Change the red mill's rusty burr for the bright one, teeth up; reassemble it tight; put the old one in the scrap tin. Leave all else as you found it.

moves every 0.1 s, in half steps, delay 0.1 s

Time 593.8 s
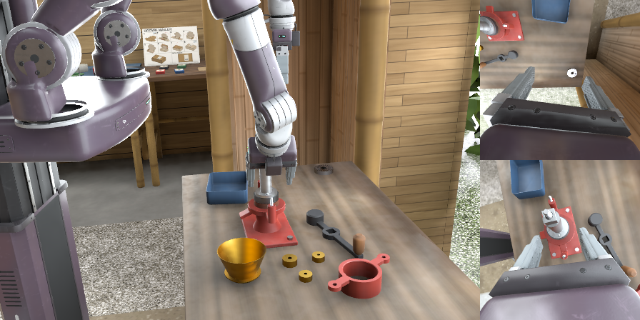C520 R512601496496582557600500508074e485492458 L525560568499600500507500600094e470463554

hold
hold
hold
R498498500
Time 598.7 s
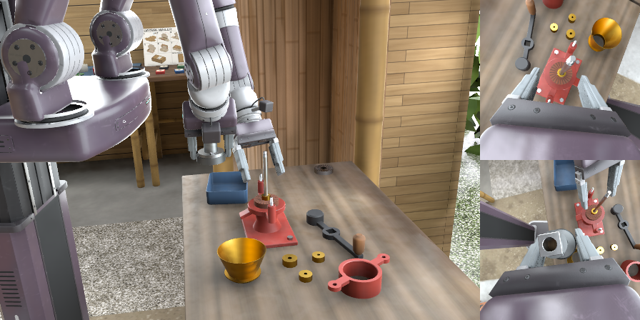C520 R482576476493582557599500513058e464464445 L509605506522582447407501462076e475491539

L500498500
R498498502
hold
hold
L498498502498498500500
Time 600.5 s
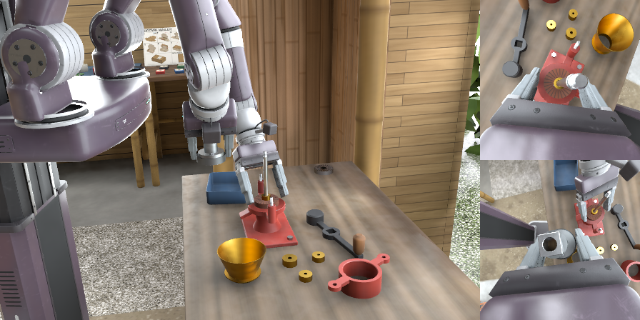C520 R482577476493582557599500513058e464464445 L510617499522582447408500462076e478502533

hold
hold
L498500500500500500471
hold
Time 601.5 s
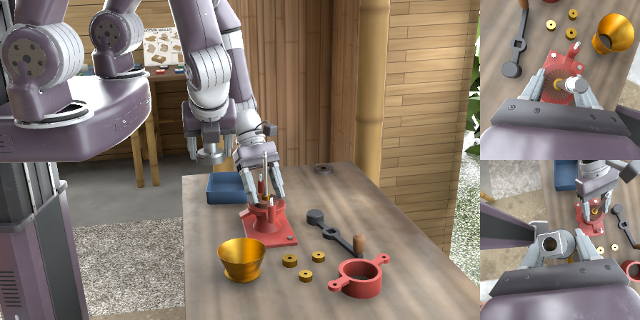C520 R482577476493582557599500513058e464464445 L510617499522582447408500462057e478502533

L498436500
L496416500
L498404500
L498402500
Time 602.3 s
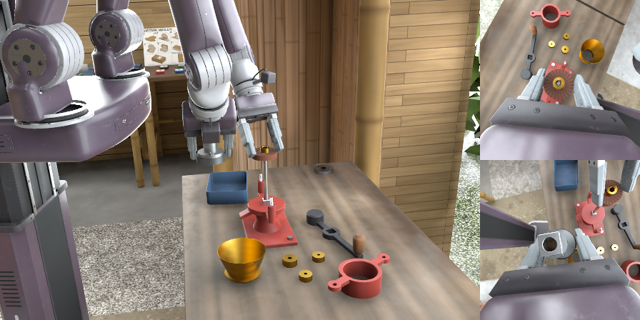C520 R482577476492582557599500513058e464464445 L510583499522582447408500461057e466471536

L510468532
L516516548
L522560562
L524588572
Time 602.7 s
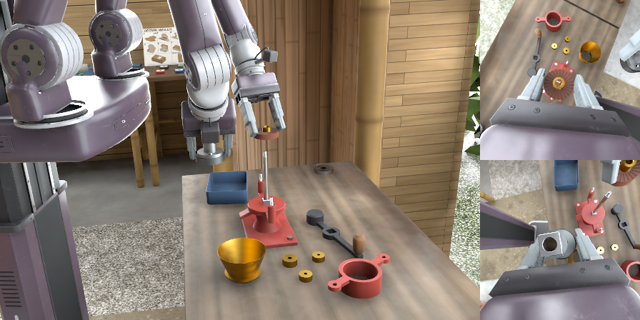C520 R482576476493582557599500513058e464464445 L513580507522582447407500462057e471473541

L522602578
L522604578
L522604578
L522604576
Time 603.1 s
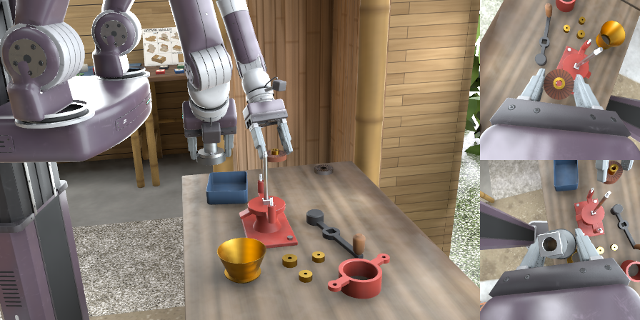C520 R482576476493582557599500513058e464464445 L519602523521581446407499462057e482492552

L520608570
L518608560
L510594538
L504574520
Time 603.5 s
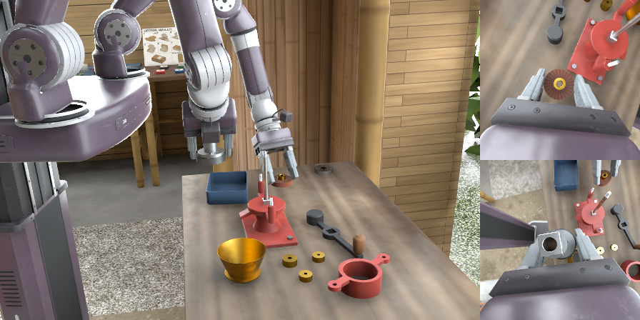C520 R482577476493582557599500513058e463464445 L523625536521581446407499462057e488514562

L500550506
L498528502
L498510500
hold
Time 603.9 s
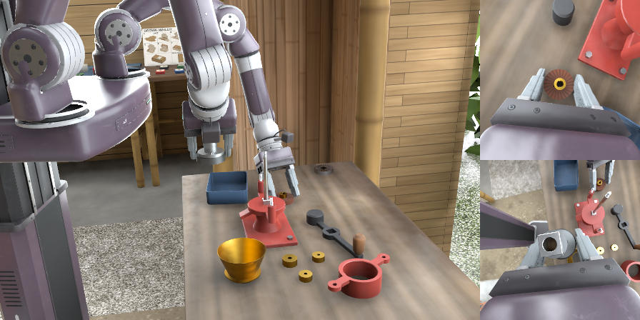C520 R482576476493582557599500513058e464464445 L523634538522582446408500462057e489521563

hold
hold
L498502498502500500510
L498500498502500500519
hold
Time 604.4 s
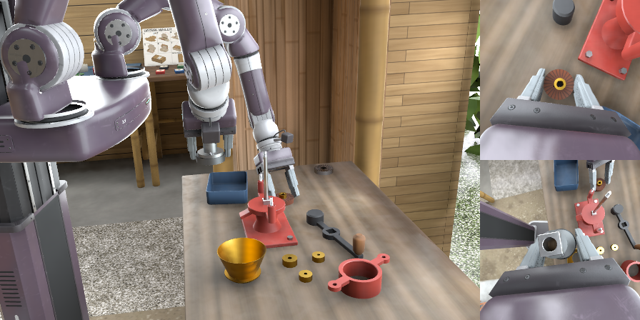C520 R482577476493582557599500513058e464464445 L523635537522582447408500462076e489521562

L498494502
L496488506
L494478514500498500500
L500468532500494500500
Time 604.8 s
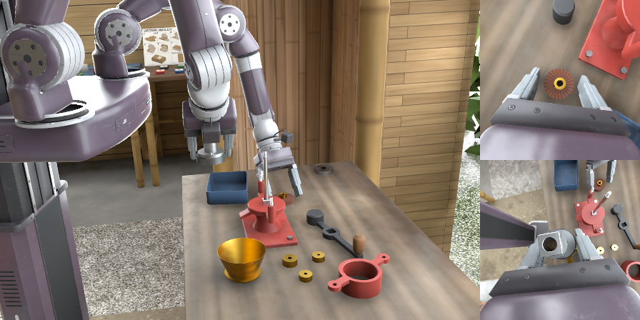C520 R482577476493582557599500513058e464464445 L523633538522582447408500462075e488519563

L512462552500488500500
L534470578500482500500
L556484596500478500500
L568490608500476500500
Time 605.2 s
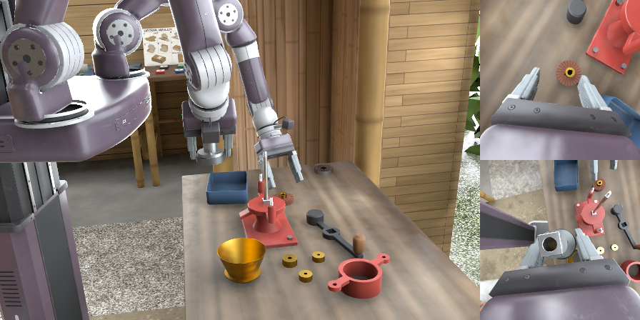C520 R482576476493582557599500513058e464464445 L528627551527582449412500452075e488516572

L570490610500476500500
L570490610500474500500
L570490608502474500500
L566488604502476500500
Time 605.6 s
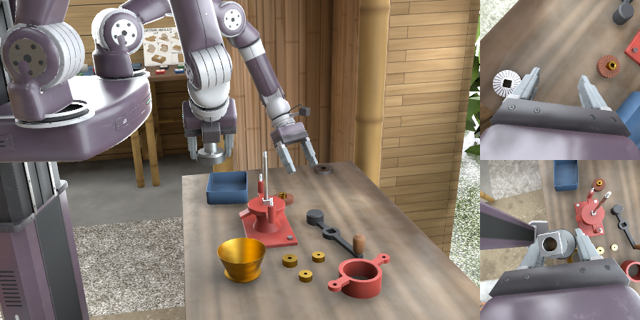C520 R482577476493582557599500513058e464464445 L541626572534582454420499439075e488520580

L560490592502480498500
L544492568502484498500
L528494542502490498500
L512496518502494498500
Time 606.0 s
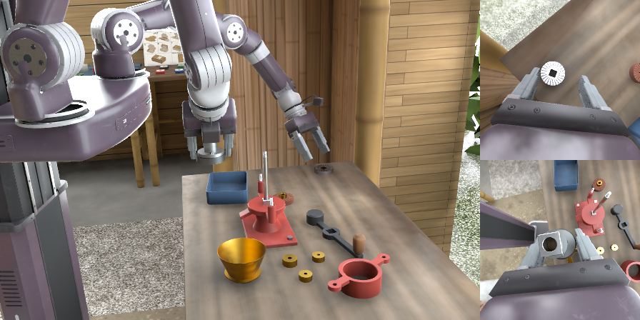C520 R482576477493582557599500513058e464464445 L554624592541582460431499428075e488530587

hold
hold
hold
hold
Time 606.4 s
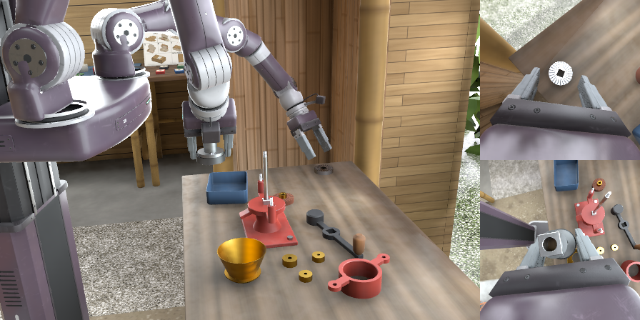C520 R482577476493582557599500513058e464464445 L555624593542582461432500427075e488530587

L500496498
hold
hold
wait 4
L500506492500502500500
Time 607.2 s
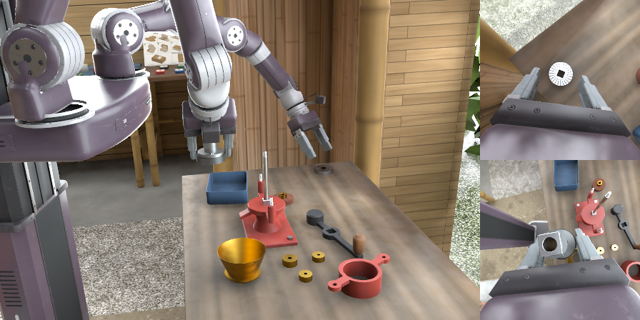C520 R482577476493582557599500513058e464464445 L556624593542582461432500427075e488530587

L504518486
L508532480
L514536478
L514532480
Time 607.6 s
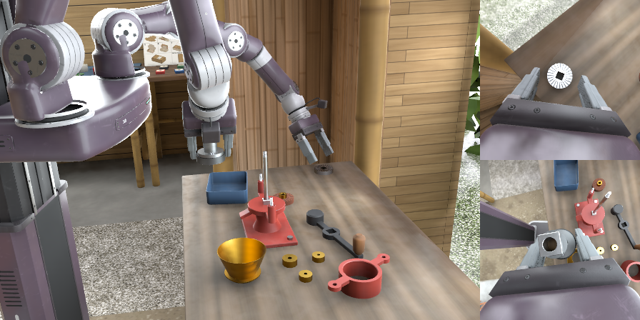C520 R482576476493582557599500513058e464464445 L557629590541582460431500428075e489537585

L510524486
L504512492
hold
hold
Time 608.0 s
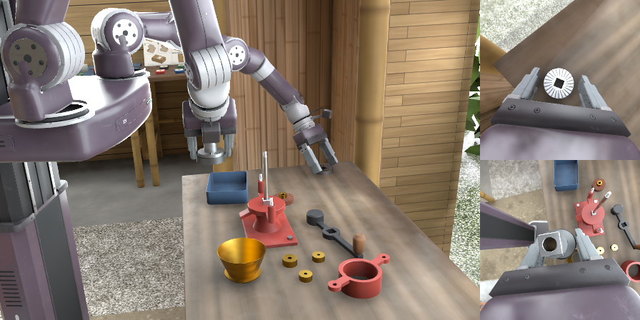C520 R482577476493582557599500513058e464464445 L559634588541582460431500427075e489543583

L498496498500500500471
hold
hold
hold
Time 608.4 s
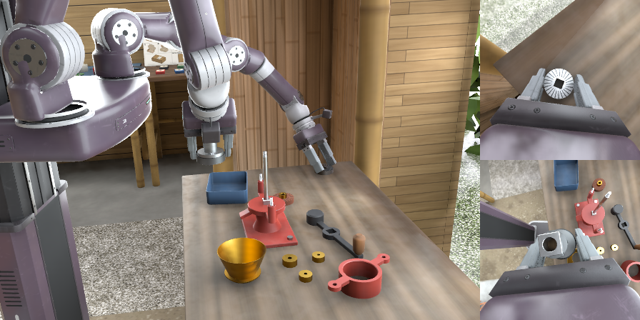C520 R482577476493582557599500513058e464464445 L559634588541582460431500427056e489543583

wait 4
L496490498
L496478496
L490454484500504500500
L478436464500510500500
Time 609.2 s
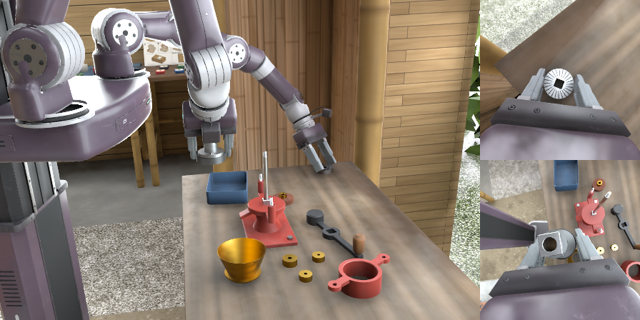C520 R482577477492582557599500513058e464464445 L559631588541582460431500428056e490536583

L460428436500512500500
L444430412500514500500
L436432398500516500500
L434434396500516502500
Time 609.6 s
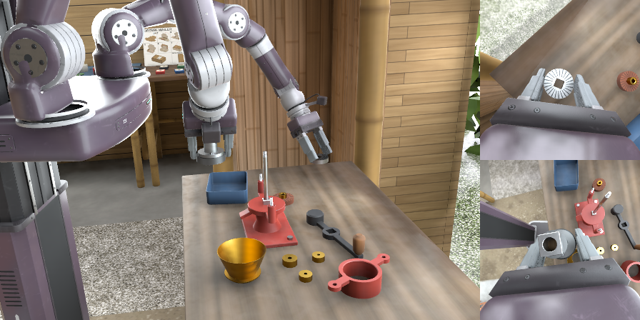C520 R482577476492582557599500513058e464464445 L551618574539582458425501434056e490512577

L436434396498516502500
L436434396498516502500
L436434396498516500500
L436434396498516500500
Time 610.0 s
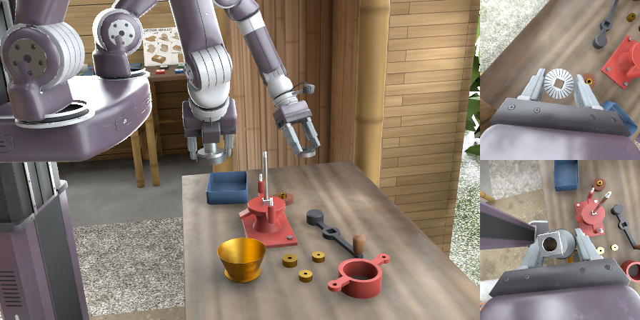C520 R482577476492582557599500513058e464464445 L539606555534582455420501441056e486498568

L436434396498516500500
L436436396498516502500
L436436396498516502500
L436434396498514500500
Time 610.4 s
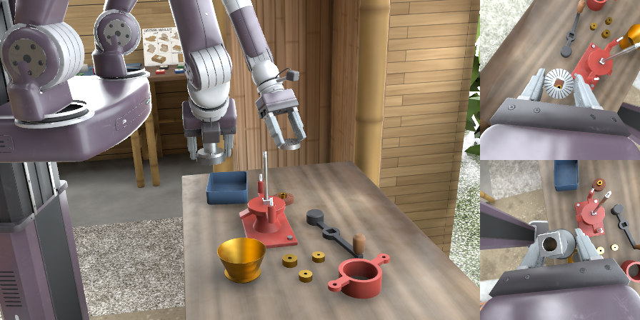C520 R482577476492582557599500513058e464464445 L525591531528582451413501451056e476479552

L436434396498514500500
L438440398498516502500
L450466404498516502500
L468494414498514500500
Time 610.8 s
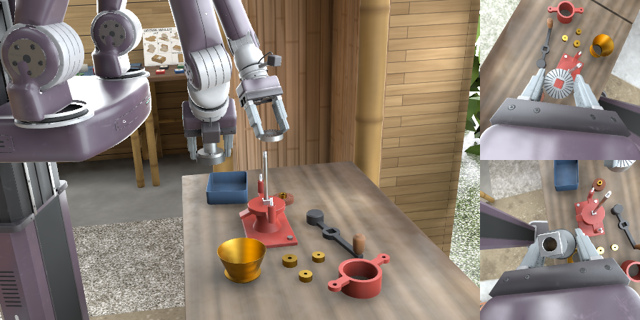C520 R482577476493582557599500513058e464464445 L512579510523583449409501460056e466469540

L486514438498510500500
L498520464498508500500
L500512486
L498502496
